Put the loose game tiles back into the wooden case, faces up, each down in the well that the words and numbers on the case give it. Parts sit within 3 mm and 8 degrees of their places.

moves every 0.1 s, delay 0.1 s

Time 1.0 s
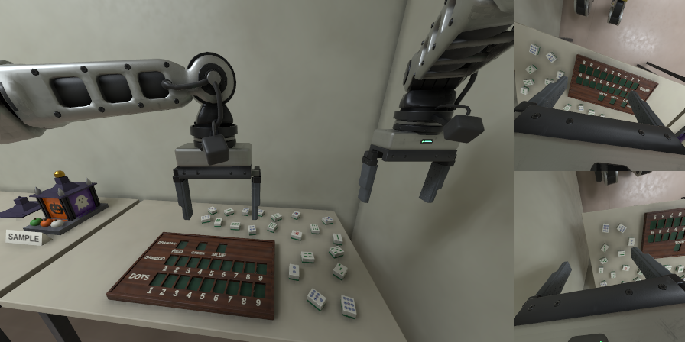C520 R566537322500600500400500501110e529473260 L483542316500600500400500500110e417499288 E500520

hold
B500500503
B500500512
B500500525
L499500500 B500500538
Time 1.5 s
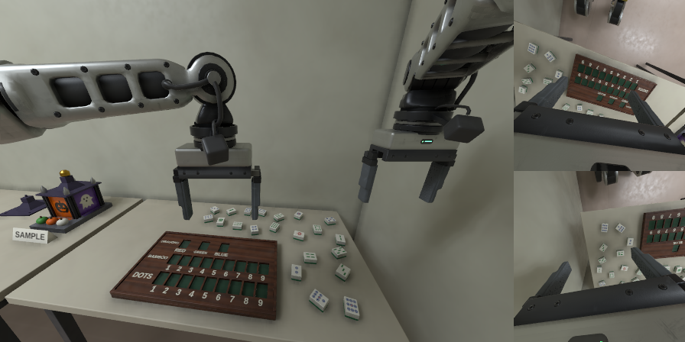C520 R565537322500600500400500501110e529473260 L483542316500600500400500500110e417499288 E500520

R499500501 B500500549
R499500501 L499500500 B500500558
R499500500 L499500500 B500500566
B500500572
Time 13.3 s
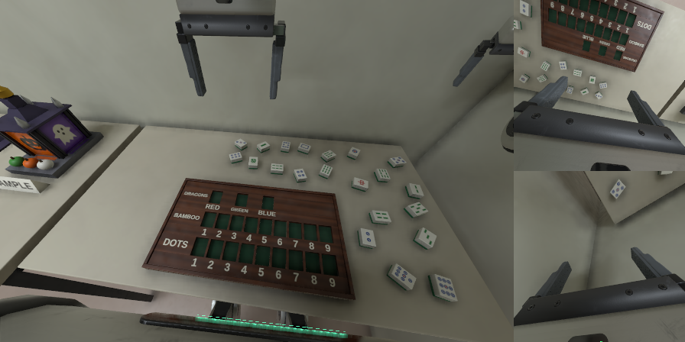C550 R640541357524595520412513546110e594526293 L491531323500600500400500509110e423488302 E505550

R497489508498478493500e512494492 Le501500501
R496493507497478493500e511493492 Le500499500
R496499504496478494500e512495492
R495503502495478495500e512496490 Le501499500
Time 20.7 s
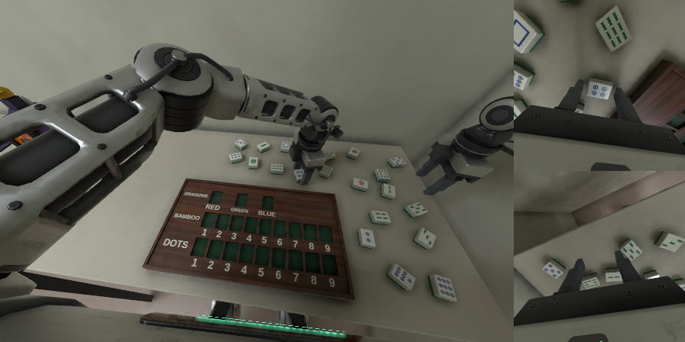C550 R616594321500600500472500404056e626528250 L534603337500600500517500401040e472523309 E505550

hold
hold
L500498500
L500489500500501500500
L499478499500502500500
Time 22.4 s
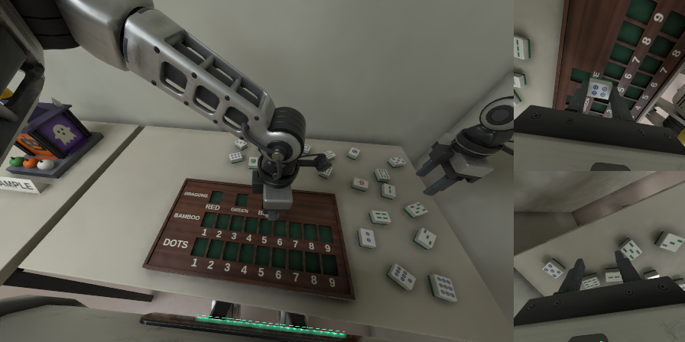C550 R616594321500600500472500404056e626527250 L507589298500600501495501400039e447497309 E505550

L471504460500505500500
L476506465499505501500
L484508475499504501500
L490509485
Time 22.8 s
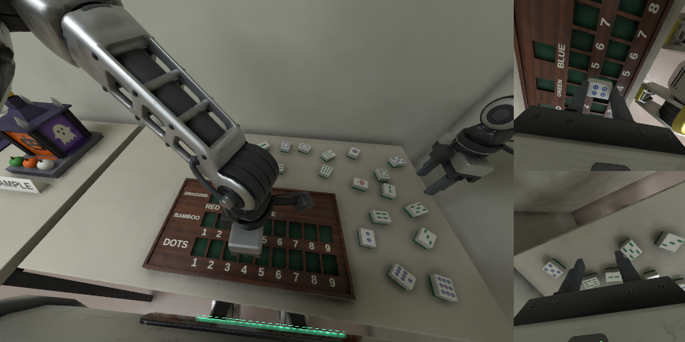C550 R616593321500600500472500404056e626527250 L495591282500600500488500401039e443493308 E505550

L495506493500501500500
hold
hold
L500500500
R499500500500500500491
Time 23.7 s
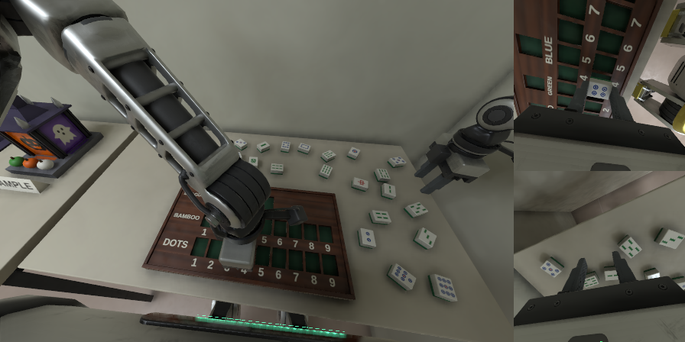C550 R612594321500600500470500405047e626528251 L493593279500600500487500401039e444494308 E505550

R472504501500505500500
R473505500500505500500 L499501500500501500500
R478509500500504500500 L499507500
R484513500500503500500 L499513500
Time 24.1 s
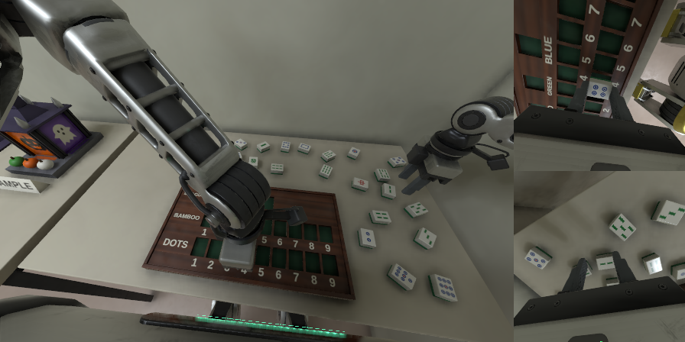C550 R601596322500600500463500407047e624529255 L493594279500600500486500401039e445495309 E505550

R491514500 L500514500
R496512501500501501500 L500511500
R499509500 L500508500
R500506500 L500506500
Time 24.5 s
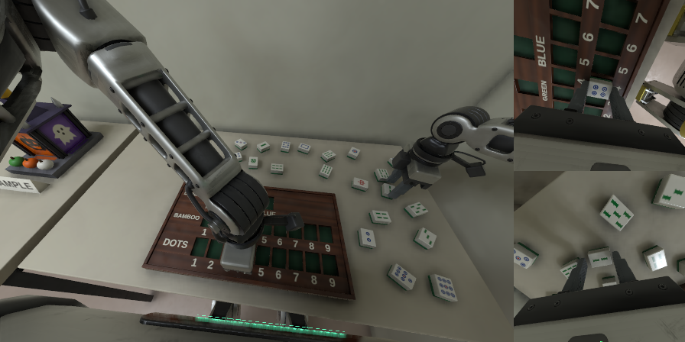C550 R597601322500600500461500408047e624531256 L493599279500600500486500401039e446498310 E505550

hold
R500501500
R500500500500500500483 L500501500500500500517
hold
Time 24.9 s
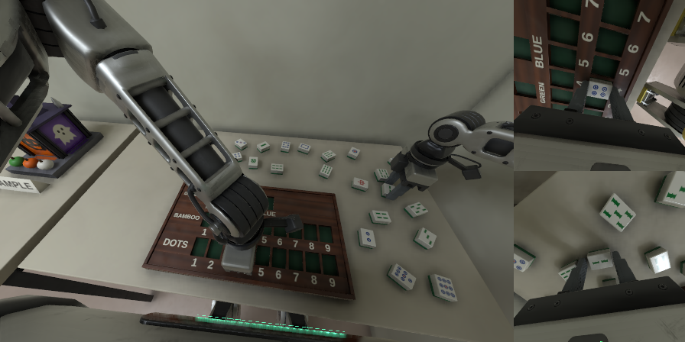C550 R597603322500600500461500408047e624531256 L493600279500600500486500401039e447499310 E505550

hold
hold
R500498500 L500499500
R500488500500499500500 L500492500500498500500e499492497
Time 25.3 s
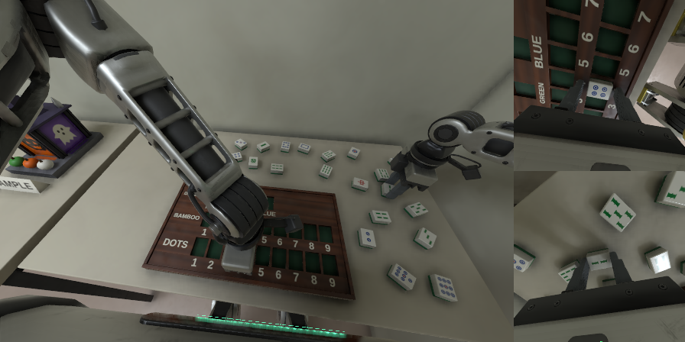C550 R597603322500600500461500408039e624531256 L493600279500600500486500401056e447499310 E505550

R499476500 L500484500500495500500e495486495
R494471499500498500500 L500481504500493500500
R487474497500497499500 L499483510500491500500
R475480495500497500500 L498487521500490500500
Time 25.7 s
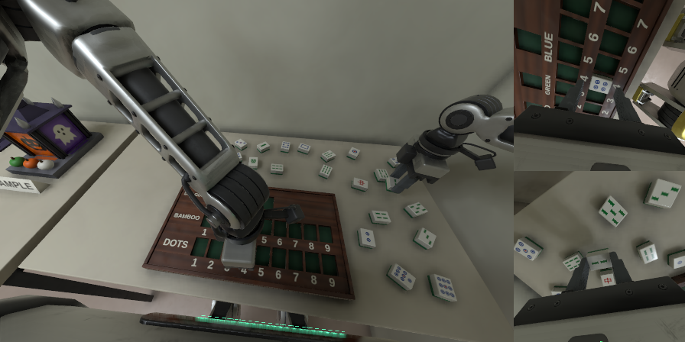C550 R595592321500600500463500407039e624528256 L493593281500600500496500400056e443494308 E505550

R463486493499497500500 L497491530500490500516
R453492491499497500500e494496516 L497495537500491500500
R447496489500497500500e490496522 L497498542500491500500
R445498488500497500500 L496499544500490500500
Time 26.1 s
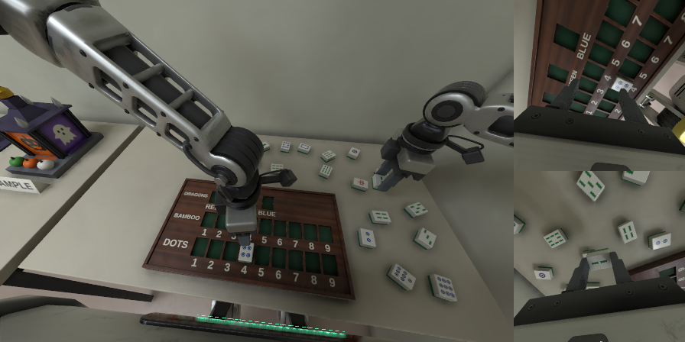C550 R579588318500600500467500406039e623527260 L492591293500600500508500400072e436494308 E505550

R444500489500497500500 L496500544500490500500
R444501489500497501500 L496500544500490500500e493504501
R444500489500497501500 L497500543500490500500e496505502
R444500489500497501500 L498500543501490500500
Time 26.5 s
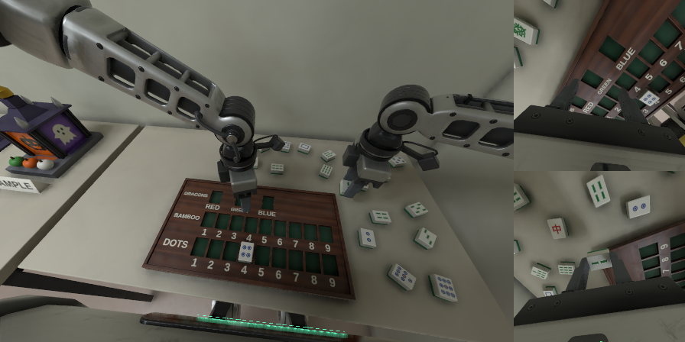C550 R555588313500600500471500404039e616528272 L491591312500600500523500403072e430497308 E505550

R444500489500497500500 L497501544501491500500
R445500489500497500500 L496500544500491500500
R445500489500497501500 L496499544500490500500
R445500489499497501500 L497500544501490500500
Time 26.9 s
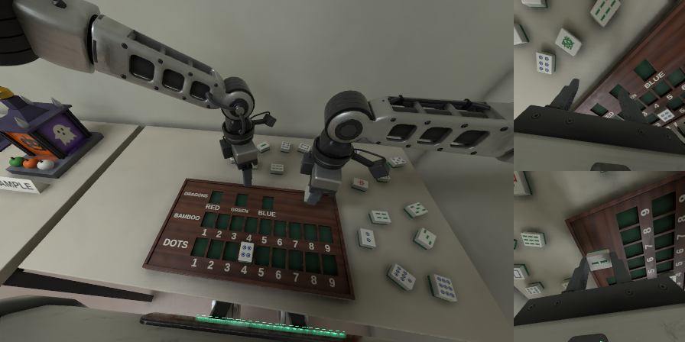C550 R531588309501600500476501403039e602529287 L489591331500600499537499407072e429501309 E505550

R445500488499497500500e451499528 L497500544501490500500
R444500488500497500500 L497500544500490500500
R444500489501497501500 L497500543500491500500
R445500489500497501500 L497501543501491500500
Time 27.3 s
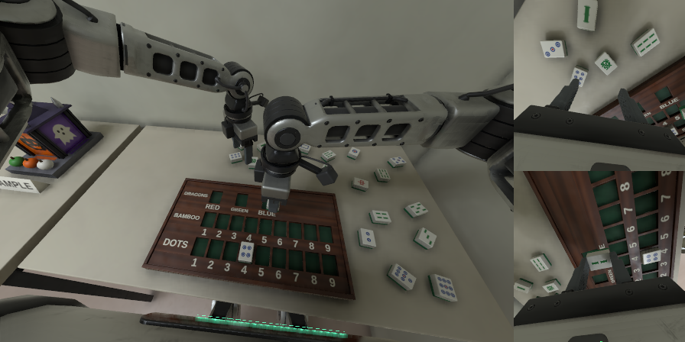C550 R504588303500600500480500402039e576530301 L488590352500600499551499414072e435509312 E505550

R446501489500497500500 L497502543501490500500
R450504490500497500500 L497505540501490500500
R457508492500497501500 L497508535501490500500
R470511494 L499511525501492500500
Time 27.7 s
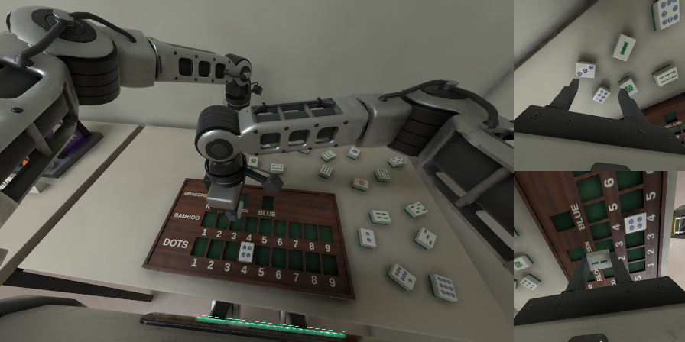C550 R484589300501600500484500401039e558531304 L487592367500600500562500421072e442515314 E505550

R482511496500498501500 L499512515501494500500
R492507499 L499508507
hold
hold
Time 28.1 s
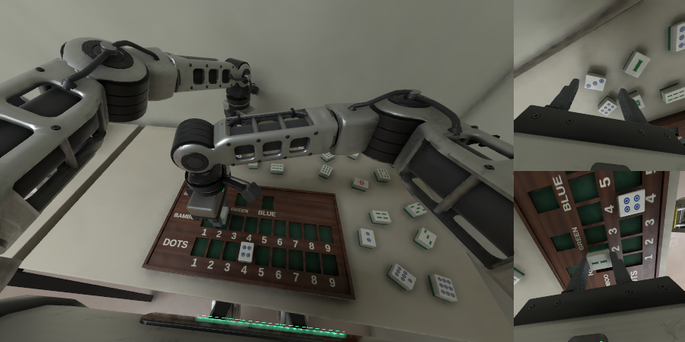C550 R477593298500600500486500401039e549534304 L487596373500600500567500426072e448522315 E505550

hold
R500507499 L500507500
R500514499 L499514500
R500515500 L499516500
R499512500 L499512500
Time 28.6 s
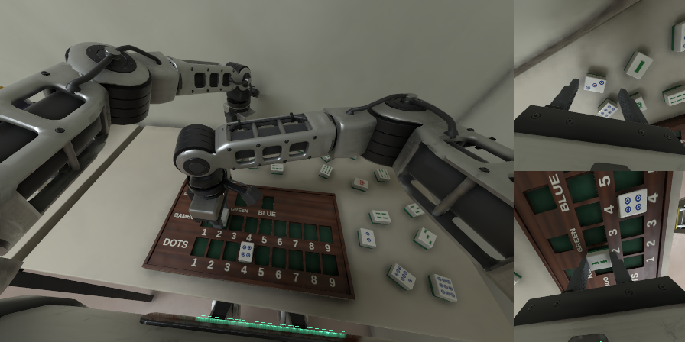C550 R477596298500600499486499401039e549536304 L486599373500600500567500426072e449524315 E505550

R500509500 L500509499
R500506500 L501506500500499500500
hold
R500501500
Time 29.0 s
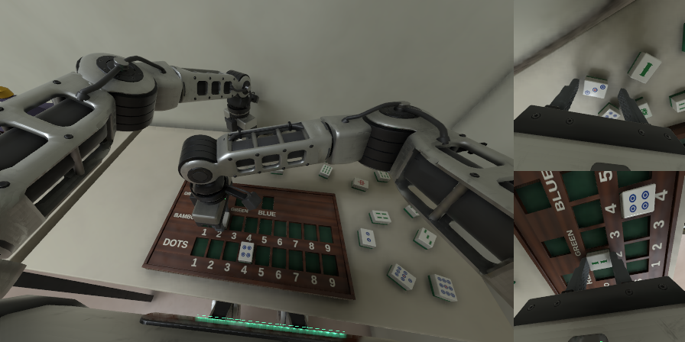C550 R477600298500600500486500401039e549538303 L486603373500600500568500427072e450527315 E505550

hold
R500501500500500500517 L500500500500500500460
L500500500500500500460
L500500500500500500464
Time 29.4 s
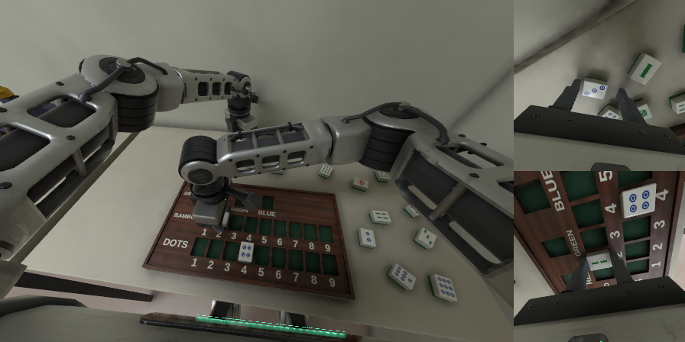C550 R477600298500600500486500401055e549538303 L486603373500600500568500427051e450527315 E505550

hold
R500500500
hold
R500496500 L500493500500501500500
R500488500e498491501 L500482500500503500500
R503482501e502487502 L499474498500506500500
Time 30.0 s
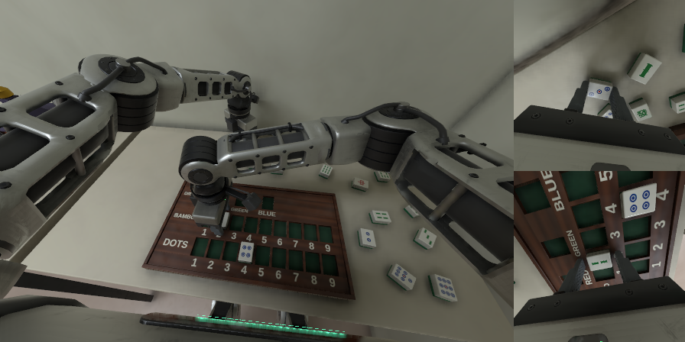C550 R477599298500600500486500401056e549537303 L486601373500600500567500426039e449525315 E505550

R508481502 L499473494500508500500
R518484505 L500478486499509500500
R529488510 L500483478499509500500e481474497
R539493513 L500490470500509500500
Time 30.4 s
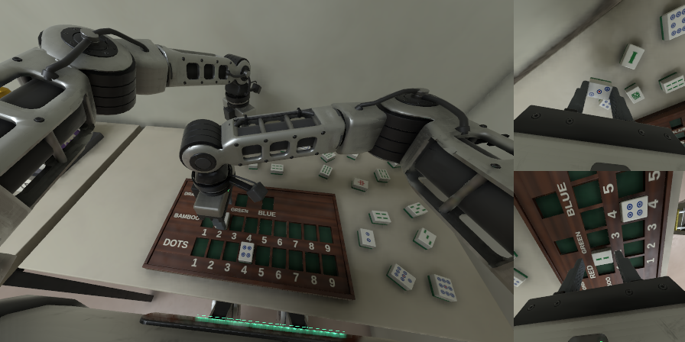C550 R481592299500600500486500401056e553533304 L486592370500600500559500419039e444518314 E505550

R547496515 L499494464500509500500
R550498516 L499497461499509500500
R551499516 L499499460499509500500
R551500516 L499500461500509500500
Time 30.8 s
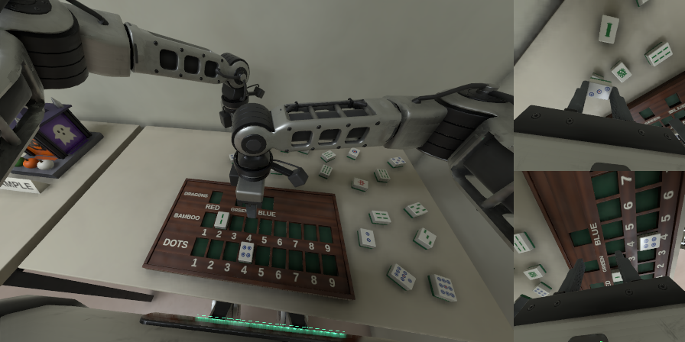C550 R503590306499600500486500401056e578531300 L486589354500600500546500411039e432507312 E505550

R551501516e544494482 L499500461500509500500
R551501516 L500500460499509500500
R551500516 L500500460499509500500
R551500516500500499500 L499500461499509501500
